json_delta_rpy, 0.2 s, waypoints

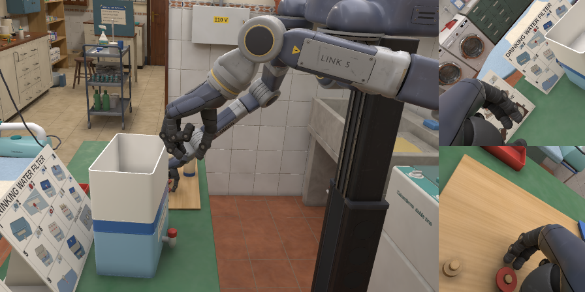R 446 -372 26, 0 0 -100, 96 -29 0, 37, tips 15 21 124, 24 73 125, 6 73 125, -10 40 66, -21 39 60. L 391 324 471, 0 -1 -100, -94 35 0, 20, tips 15 -30 124, 24 -65 126, 6 -65 126, -10 -40 66, -21 -39 59. Base. Camera 418 972 740, -11 -92 -37, -99 10 6

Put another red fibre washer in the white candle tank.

{"right": {"position": {"x": -0.5, "y": -0.1, "z": 0.4}, "grip": 0.27, "thumb": {"thumb_x": 0.0, "thumb_y": 7.0, "thumb_z": 0.0}, "index": {"index_x": 0.0, "index_y": -8.0, "index_z": 0.0}, "middle": {"middle_x": 0.0, "middle_y": -8.0, "middle_z": 0.0}, "ring": {"ring_x": -0.1, "ring_y": 0.0, "ring_z": -0.1}, "little": {"little_x": -0.3, "little_y": 0.5, "little_z": -0.2}}, "left": {"position": {"x": -0.2, "y": -0.1, "z": 0.0}, "thumb": {"thumb_x": 0.1, "thumb_y": 0.2, "thumb_z": 0.0}, "index": {"index_x": 0.1, "index_y": -0.4, "index_z": 0.0}, "middle": {"middle_x": 0.3, "middle_y": -0.4, "middle_z": 0.0}, "little": {"little_x": 0.2, "little_y": 0.1, "little_z": 0.0}}}
